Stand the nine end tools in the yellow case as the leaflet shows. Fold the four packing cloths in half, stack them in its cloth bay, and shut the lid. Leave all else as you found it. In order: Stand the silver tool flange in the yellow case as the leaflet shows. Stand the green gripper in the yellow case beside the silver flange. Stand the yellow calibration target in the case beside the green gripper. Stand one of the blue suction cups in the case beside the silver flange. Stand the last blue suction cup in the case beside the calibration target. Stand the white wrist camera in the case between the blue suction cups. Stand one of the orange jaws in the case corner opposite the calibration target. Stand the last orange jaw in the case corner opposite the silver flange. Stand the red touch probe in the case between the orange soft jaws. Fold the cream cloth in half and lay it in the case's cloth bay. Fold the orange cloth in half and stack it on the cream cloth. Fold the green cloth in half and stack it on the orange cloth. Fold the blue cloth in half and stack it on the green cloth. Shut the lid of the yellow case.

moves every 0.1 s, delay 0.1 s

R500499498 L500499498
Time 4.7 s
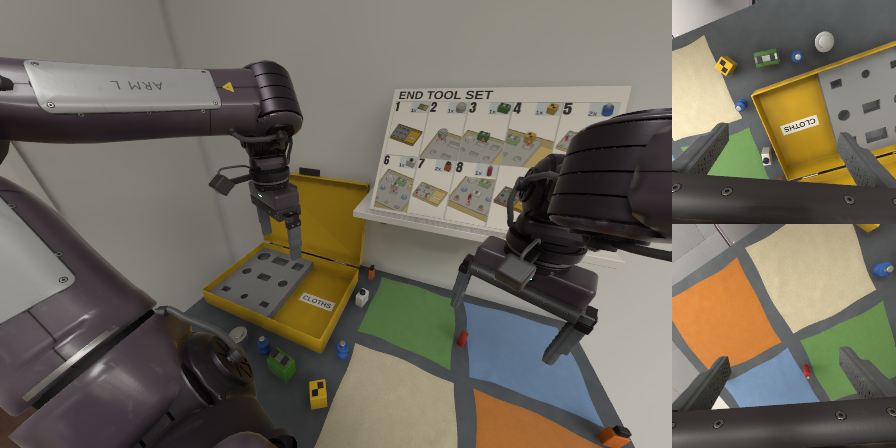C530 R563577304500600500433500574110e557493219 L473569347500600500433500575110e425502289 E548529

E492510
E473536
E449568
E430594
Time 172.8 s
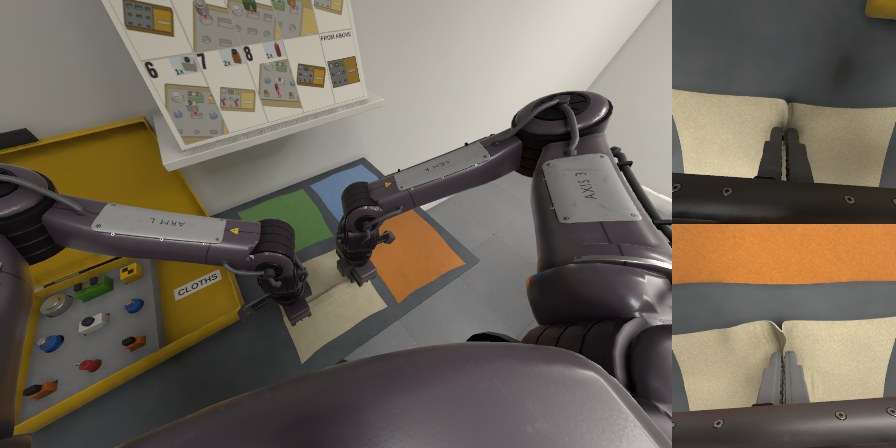C552 R514650316500600501552501414002e578543320 L478650294500600500449499586004e413546286 E485552

R500488499 L500489498500500500495
R500484499500501499500 L500484498
R500481499 L499480499
R499479499e501486497 L499479499
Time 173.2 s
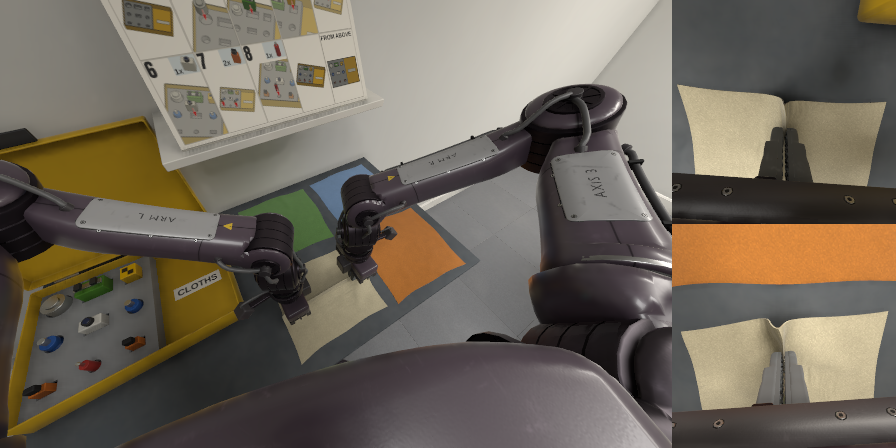C552 R514644316500600500551500414002e579541320 L478644294500600500449500586003e412544285 E485552

R500478499 L500478499
R500478499 L500478499e496484496
R500477499 L500478499e500478496
R500477500 L500478499e502475495
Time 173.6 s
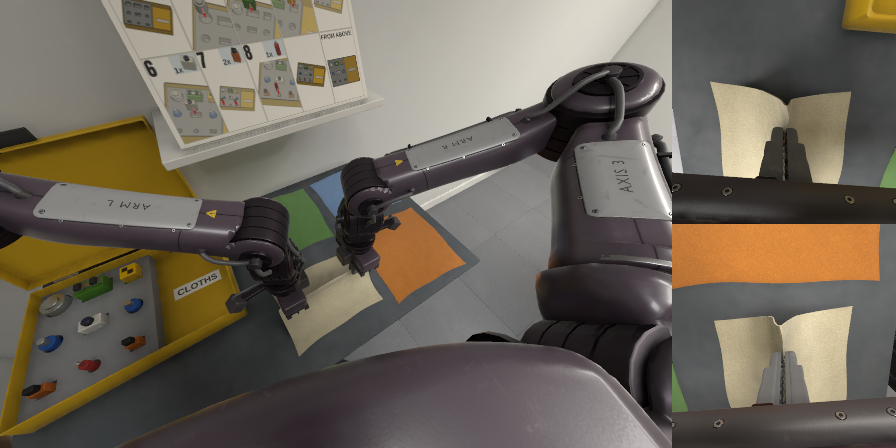C552 R515634316501600500551500414002e581535318 L478634294500600500449500586002e411538283 E485552

R500478499 L500478499e500479494
R500478499 L499478499e497485493
R499478499e501485495 L499478499e496487493
R499478499e500480493 L500478499e499482493
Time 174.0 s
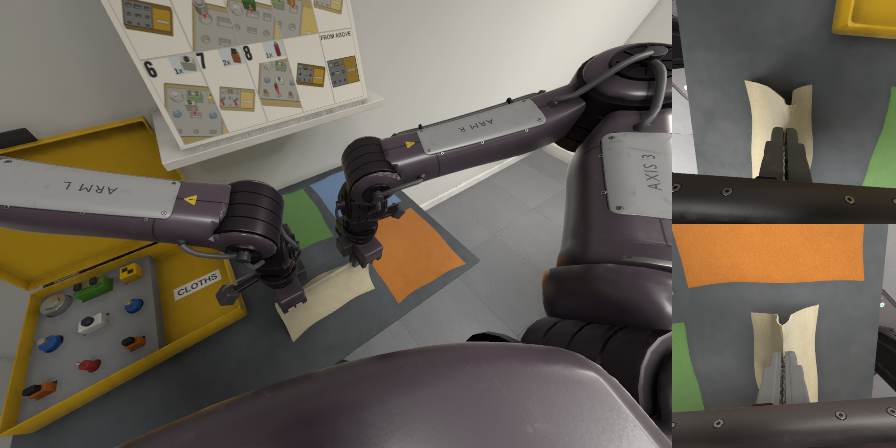C552 R514625316500600500551500414002e582530316 L477625294500600500449500586002e411529281 E485552

R500478499e501483493 L500478499e501476491
R500478499e502487494 L500478499e500480490
R500478499e501484492 L500478499e497487491
R500478499e500481490 L499478499e496490492
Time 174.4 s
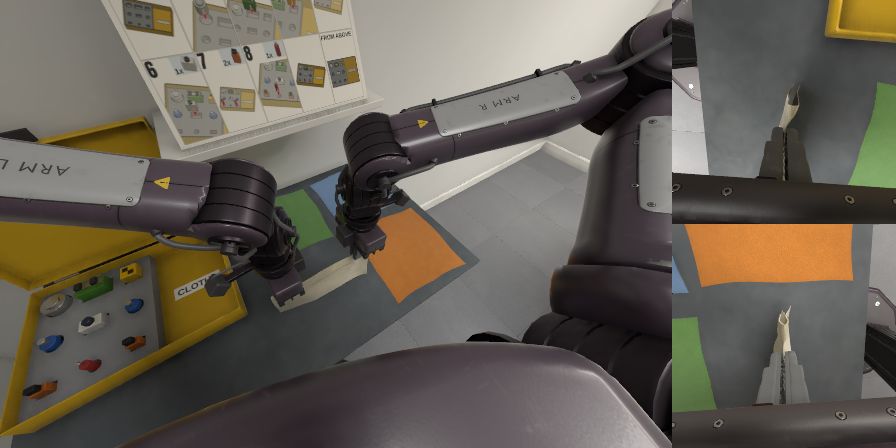C552 R514615316500600500551500414002e583522313 L477615294500600500449500586002e411520277 E485552

R499478499e501484492 L499479499e497489492
R499479499e501488493 L500479499e500484490
R500482499e500487492 L500481499500500500500e502481488
R500485499e499485491 L500485499e501486490
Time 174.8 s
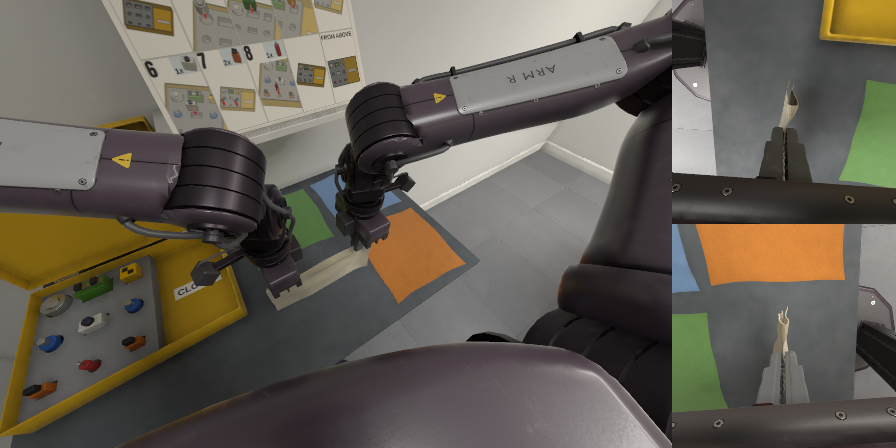C552 R514606316501600500551500414002e584515308 L478606294500600500449500586002e410514273 E485552

R500489499e499489494 L500489499e500493495
R500492500 L500493500e499497498
hold
R500499499 L500499499
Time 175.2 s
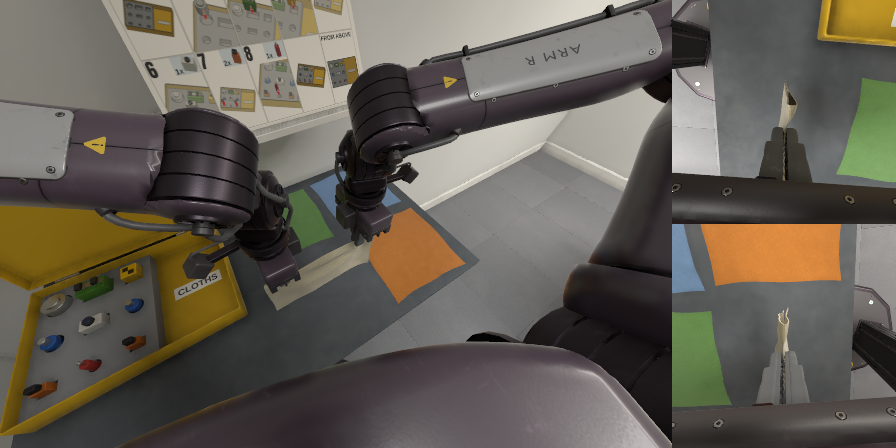C552 R514602316501600500551500414002e585511306 L478602294500600500449500586002e411510270 E485552

hold
hold
hold
hold
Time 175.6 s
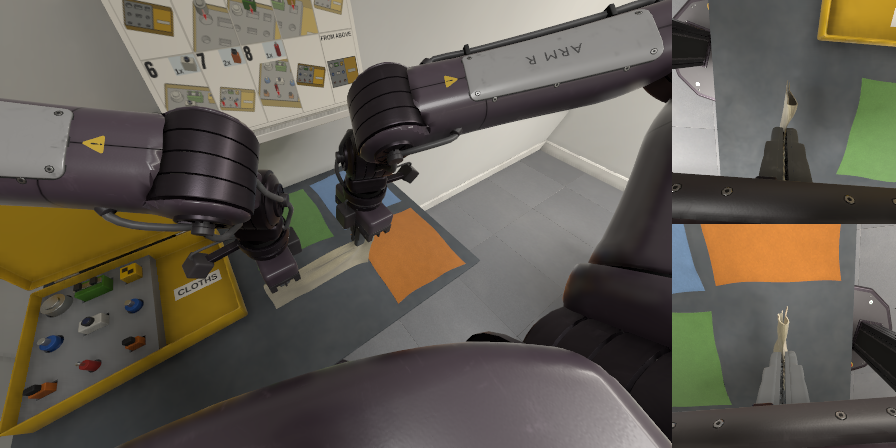C552 R514602316501600500551500414002e585511305 L478602294500600500449500586002e411510270 E485552

L499500499
hold
L499500498
L499500498
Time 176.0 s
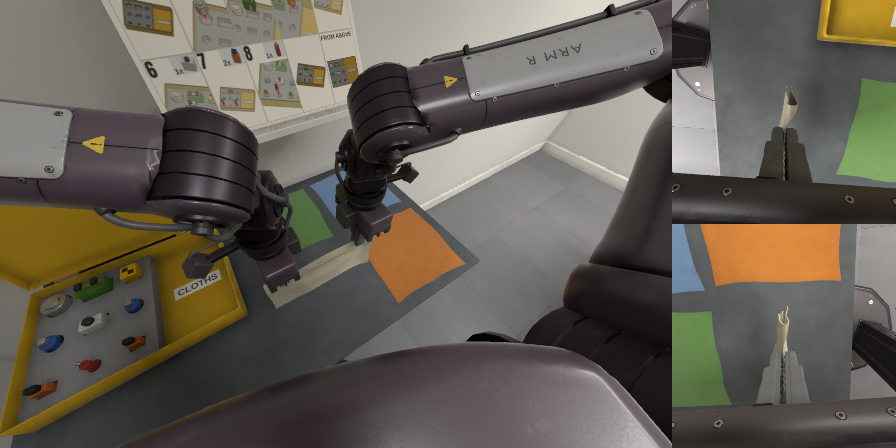C552 R514602316501600500551500414002e585511305 L477602294500600500449500586002e410510270 E485552

hold
hold
hold
hold
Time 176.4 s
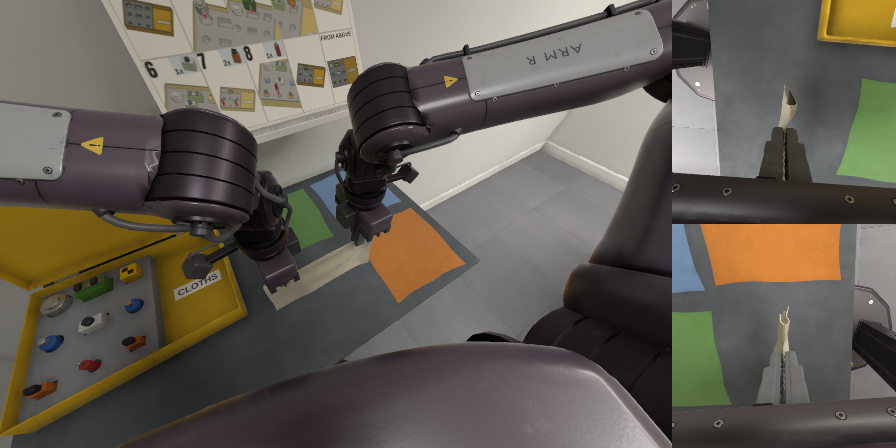C552 R514602316501600500551500414002e585511305 L477602294500600500449500586002e410510270 E485552

hold
hold
hold
hold
hold
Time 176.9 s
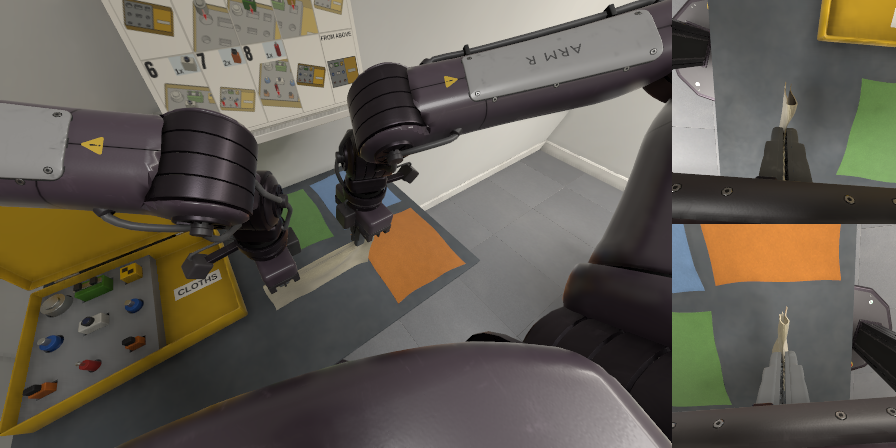C552 R514602316501600500551500414002e585511305 L477602294500600500449500586002e410510270 E485552

B500500503
B501501510
B502501522
B502501534
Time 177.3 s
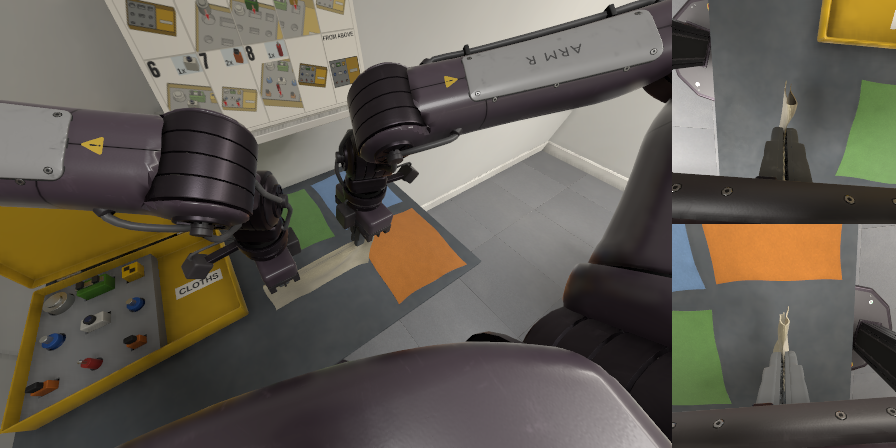C552 R514602316500600500551500414002e584511306 L477602294500600500449500586002e410510269 E485552

B503502544
B504503553
B505503561
B505503567
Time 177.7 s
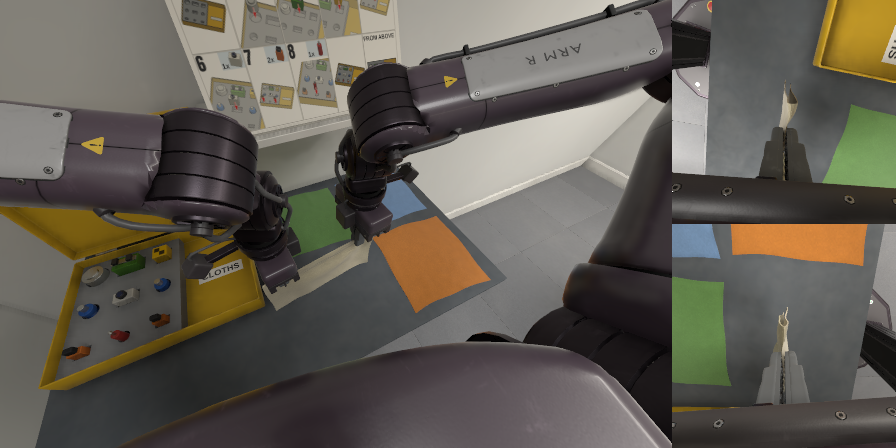C552 R514602316500600500551500414002e584511305 L477602294500600500449500586002e410510270 E485552

B505503572
B505503575
B506503576
B506504576
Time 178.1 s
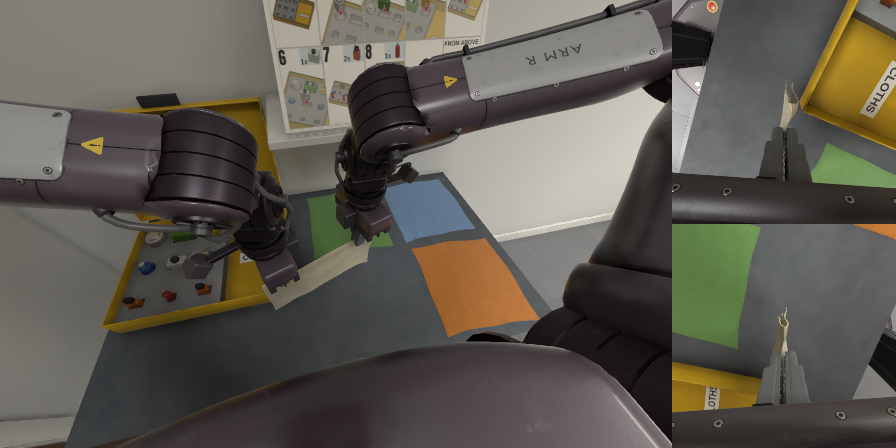C552 R514602316501600500551500414002e582511308 L477602294500600500449500586002e408510267 E485552

B505504574
B505503570
B505503564
B504503557
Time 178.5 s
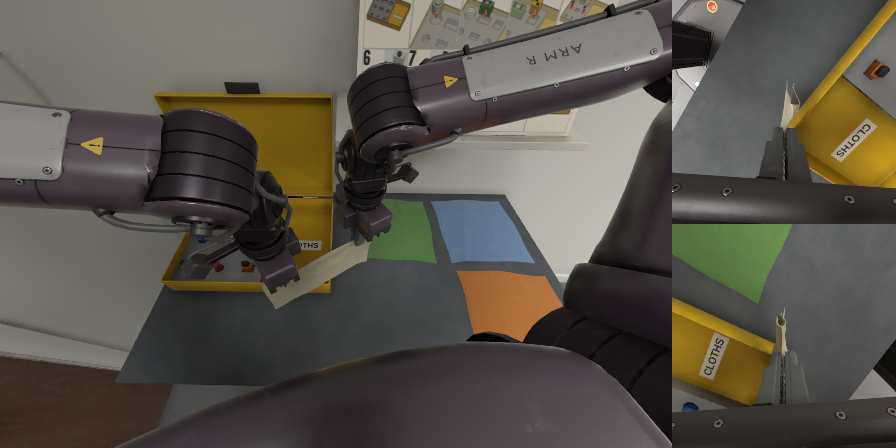C552 R514602316501600500551500414002e582511307 L477602294500600500449500586002e409510267 E485552

B503502549
B503501540
B502501529
B501501517
